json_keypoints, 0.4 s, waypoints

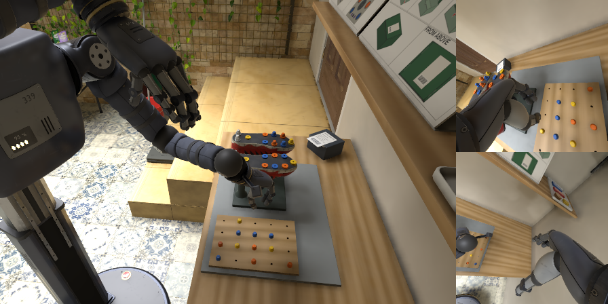R 438 55 613, 0 0 -100, 100 0 0, 96, tips 15 -12 123, 21 106 124, 4 106 125, -13 107 122, -28 104 102. L 532 321 173, 0 0 -100, -53 -85 0, 25, tips 15 -27 125, 24 -67 126, 6 -67 125, -10 -40 66, -21 -39 60. Base. Camera 718 -269 843, -35 71 -61, 89 45 0
{"right": {"points": [438.5, 55.2, 733.0, 380.5, 55.1, 613.1, 496.5, 55.1, 613.0], "thumb": [14.9, -12.0, 123.1], "index": [21.1, 105.6, 124.2], "middle": [3.9, 106.3, 125.3], "ring": [-12.6, 106.7, 121.6], "little": [-28.2, 104.4, 102.2]}, "left": {"points": [532.7, 321.0, 293.4, 520.4, 302.3, 173.3, 544.2, 340.4, 173.4], "thumb": [15.1, -26.9, 124.5], "index": [23.5, -66.9, 125.5], "middle": [6.4, -66.6, 125.4], "ring": [-10.0, -40.1, 66.1], "little": [-21.3, -38.9, 59.7]}, "base": [0.0, 0.0, 0.000]}

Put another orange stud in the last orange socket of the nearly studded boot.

{"right": {"points": [438.1, 54.6, 732.9, 380.0, 54.6, 613.0, 496.0, 54.7, 612.9]}, "left": {"points": [545.5, 263.0, 186.8, 529.9, 246.9, 66.8, 560.6, 280.3, 66.9], "thumb": [15.3, -26.9, 124.5], "index": [23.3, -67.0, 125.4], "middle": [6.4, -66.7, 125.4], "ring": [-10.1, -40.1, 66.2], "little": [-21.1, -39.4, 59.4]}, "base": [-0.1, 0.1, 0.000]}
